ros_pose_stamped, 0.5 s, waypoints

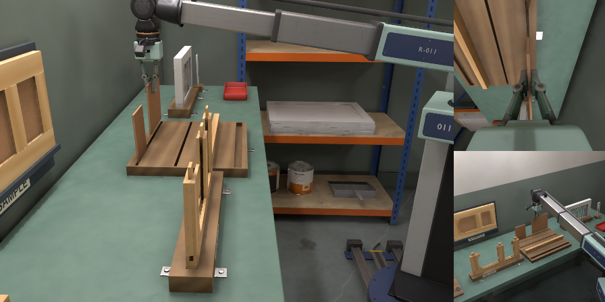R 461 -826 148, 0 -1 -100, 51 -86 1, 5. Base. Camera 1361 23 441, -78 -50 -38, -54 84 0
pose: {position: {x: 0.4606, y: -0.8258, z: 0.1480}, orientation: {x: 0.964, y: 0.266, z: -0.002, w: 0.004}}
gripper: {position: 0.0047}
base: {forward: 0.0000, left: 0.0000, turn_left: 0.000}

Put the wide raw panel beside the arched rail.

pose: {position: {x: 0.5451, y: -0.6900, z: 0.2498}, orientation: {x: 0.964, y: 0.266, z: -0.002, w: 0.003}}
gripper: {position: 0.0000}
